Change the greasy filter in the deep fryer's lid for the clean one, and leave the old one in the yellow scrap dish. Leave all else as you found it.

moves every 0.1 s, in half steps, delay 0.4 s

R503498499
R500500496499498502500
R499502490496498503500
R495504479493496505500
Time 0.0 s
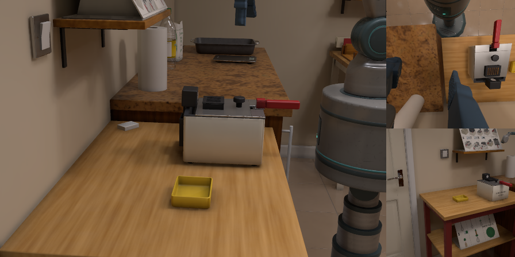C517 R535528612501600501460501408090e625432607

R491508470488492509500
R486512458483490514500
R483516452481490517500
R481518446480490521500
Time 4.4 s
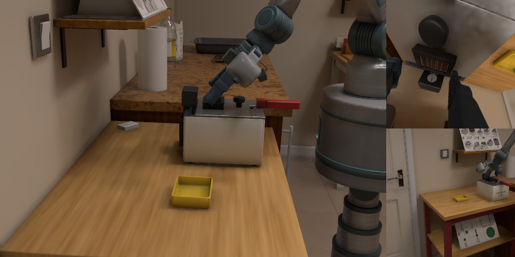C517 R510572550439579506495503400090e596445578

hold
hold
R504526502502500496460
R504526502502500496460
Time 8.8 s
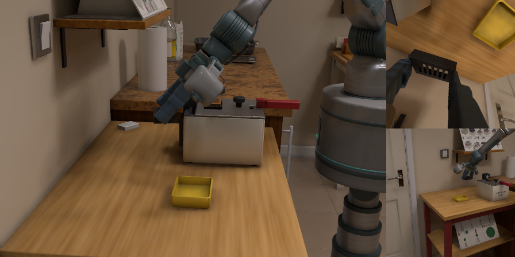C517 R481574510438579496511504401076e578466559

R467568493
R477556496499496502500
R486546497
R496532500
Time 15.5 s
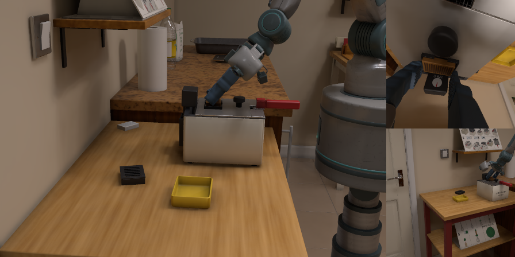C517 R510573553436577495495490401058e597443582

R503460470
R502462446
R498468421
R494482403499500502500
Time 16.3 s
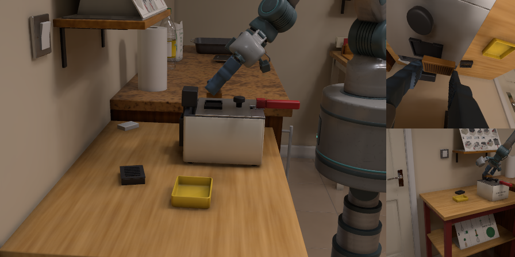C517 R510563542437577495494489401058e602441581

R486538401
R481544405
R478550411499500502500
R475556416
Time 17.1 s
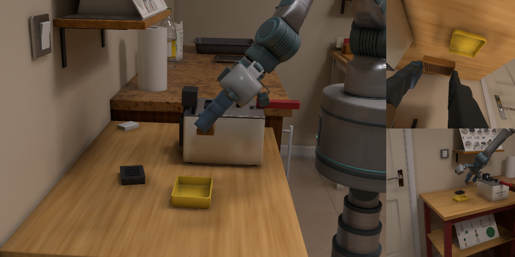C517 R504575502437577496492489401058e591461553

R490534476
R494520490
R499510497
R502502501
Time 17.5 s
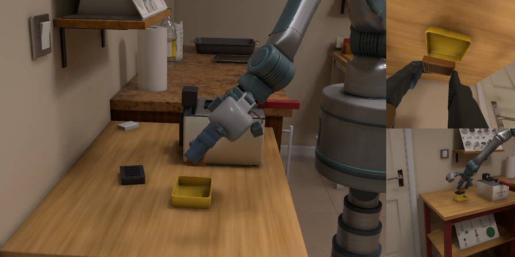C517 R498589485437577497491489401058e585475542

hold
R502498501
hold
hold
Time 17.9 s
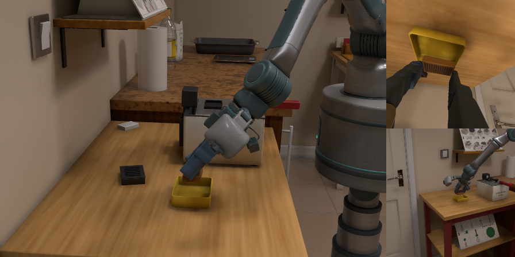C517 R496595481437577496492488401058e583481539

R503516504504500500500
R502534505
R500544504504498502500
R501536503
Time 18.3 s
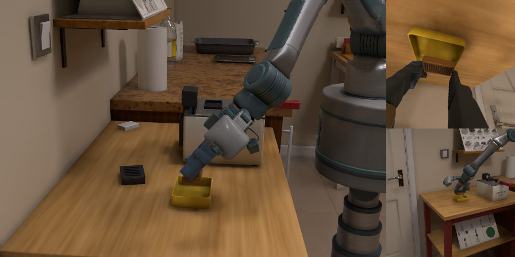C517 R496596481436577496492488401058e583482539

R504530502
R502524501
R502518501
R504510502
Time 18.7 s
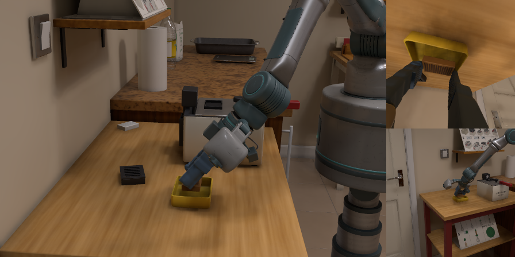C517 R496602481436577498492491401058e581486537

R504504502
hold
hold
R504504502498502499510
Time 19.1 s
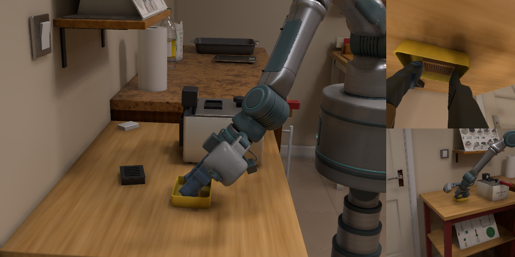C517 R496608482436577498493491401058e580490535

R504504502498502499506
hold
hold
R504490502
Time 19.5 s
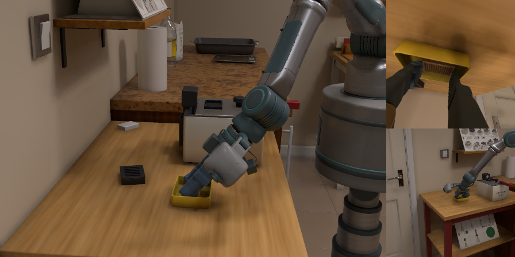C517 R496608482436577498493491401058e580490535

R502480501
R501470503497502501500
R494460506493508501500
R485456515486518501500
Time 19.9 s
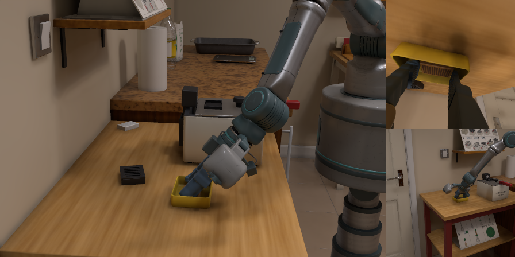C517 R496609482436577498492491401064e580490535

R473456524477532501500
R465462531470542502500
R458464534465548501500
R455466537462552502500
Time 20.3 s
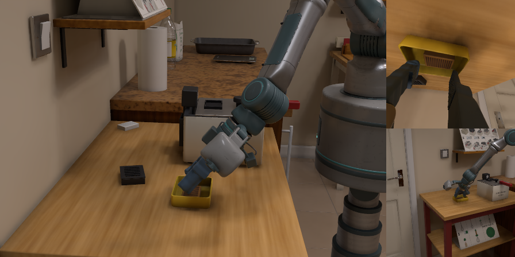C517 R495603482436577497488487402064e581487536

R455468537461554504500
R457472538461554504500
R458472539461552504500
R457474545461552504500
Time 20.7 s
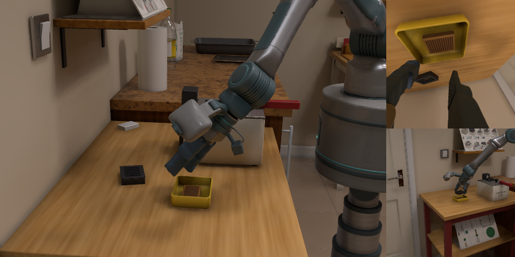C517 R488596488435576500463469412064e579483541

R458478548461552504500
R460482551461554504500
R465488556463554505500
R466492561463554505500
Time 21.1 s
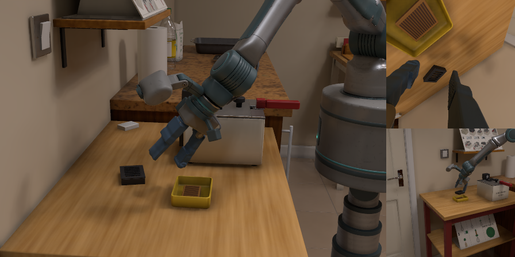C517 R477590496434575504433445450064e575482545

R468496567466554504500
R470500570466556504500
R473506574466558504500
R476510581468558505500
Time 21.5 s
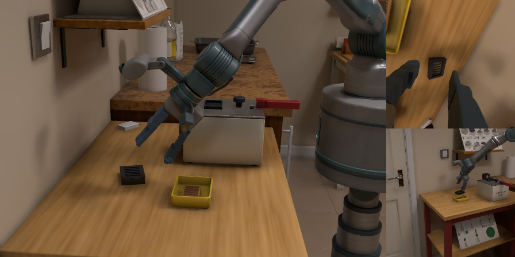C517 R468588507435575509424435497064e571482550

R478514586469556503500
R480518591470558504500
R481522597470558504500
R484526601472558505500
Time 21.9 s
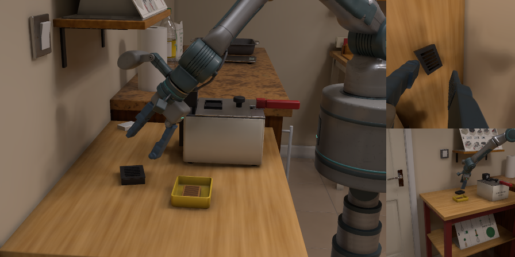C517 R462589522438577516435438543064e566482555

R485526606474558506500
R486524609476556507500
R488520610480554507500
R487518611483552507500
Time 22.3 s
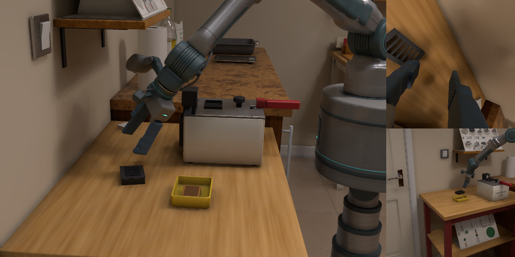C517 R457594542444579524463450578064e561484562

R490514611485548507500
R490508613485544507500
R493502613486542508500
R493496613489540508500
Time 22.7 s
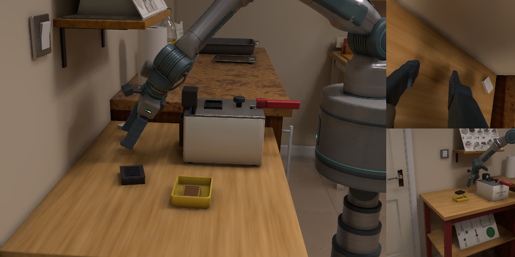C517 R454599564451581531501464593064e555486571

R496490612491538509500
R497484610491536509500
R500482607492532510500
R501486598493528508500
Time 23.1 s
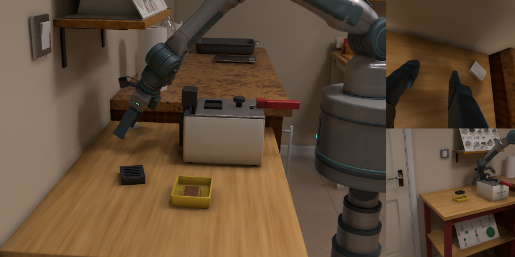C517 R451601585457582537529475592064e551487581

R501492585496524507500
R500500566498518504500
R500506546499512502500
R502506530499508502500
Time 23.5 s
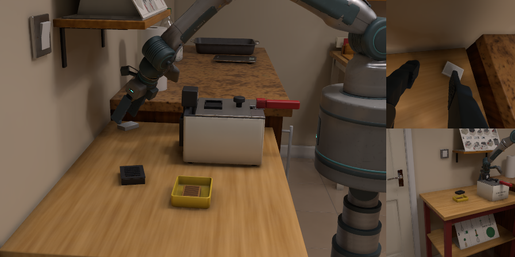C517 R450599610462582542556484581064e549486592

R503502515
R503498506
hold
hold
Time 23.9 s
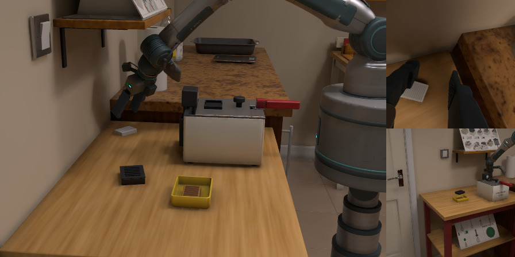C517 R450600623465583544566488574064e548487599

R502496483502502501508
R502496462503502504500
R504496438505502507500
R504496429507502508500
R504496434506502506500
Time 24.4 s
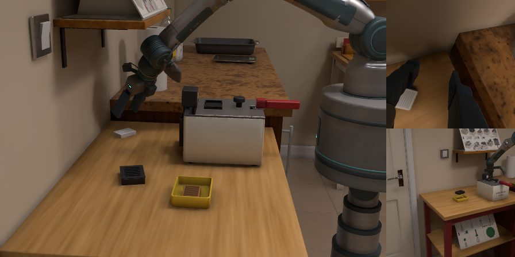C517 R450600624465582545567488574064e547487600

R503498449504502505500
R503498470
R503496486
hold
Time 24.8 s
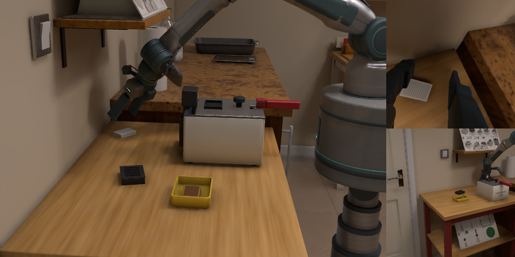C517 R450600613463579548568488572072e548488593

hold
hold
R505510496
R505524491
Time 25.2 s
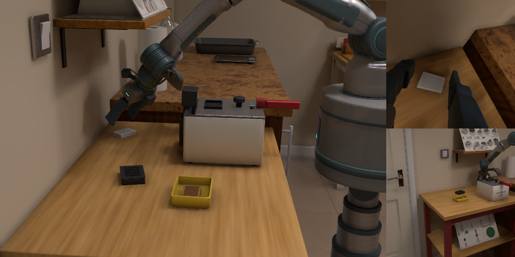C517 R450600605462577550569488571072e548490588

R502532492
R500530496
R501522498
R501512498
hold
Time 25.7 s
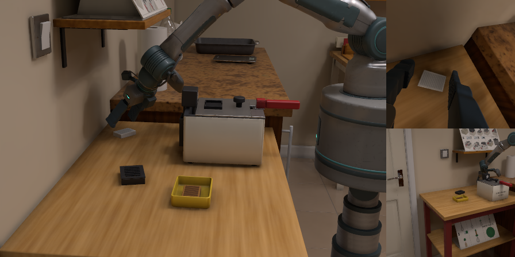C517 R450603604462578550569488571072e548491587

hold
hold
hold
R504496502499500502460
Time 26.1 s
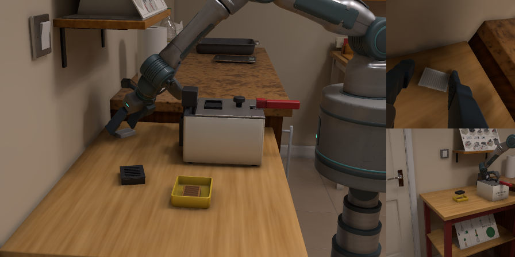C517 R450608603462578550569488571072e546495586

R504496502499500502460
R504496502500500500460
R502498501500500500460
R503496499500500500490
